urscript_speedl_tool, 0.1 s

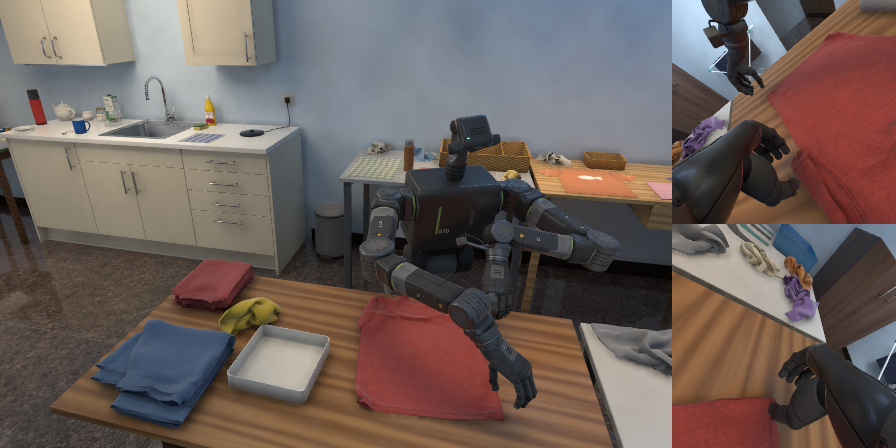R 374 772 751, 0 100 0, 83 0 -56, 38, tips 15 20 125, 21 73 125, 4 74 125, -13 74 122, -28 76 109. L 418 766 1048, 0 100 0, 22 0 97, 36, tips 15 -22 124, 21 -72 125, 4 -73 126, -13 -73 122, -28 -75 109. Base. Camera 843, -1 42 91, 100 2 0

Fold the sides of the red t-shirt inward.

speedl(in_tool([-0.006, -0.002, 0.017, 0.01, 0.01, -0.04]), a=5) # right
rq_move(154) # right
set_thumb([0.000, 0.000, 0.000]) # right
set_index([0.000, 0.000, 0.000]) # right
set_middle([0.000, 0.000, 0.000]) # right
set_ring([0.000, 0.000, 0.000]) # right
set_little([0.000, 0.000, 0.000]) # right
speedl(in_tool([0.002, -0.004, 0.015, 0.00, 0.00, 0.00]), a=5) # left
rq_move(159) # left
set_thumb([0.000, 0.000, 0.000]) # left
set_index([0.000, 0.000, 0.000]) # left
set_middle([0.000, 0.000, 0.000]) # left
set_ring([0.000, 0.000, 0.000]) # left
set_little([0.000, 0.000, 0.000]) # left
set_base([0.000, 0.000, 0.00])
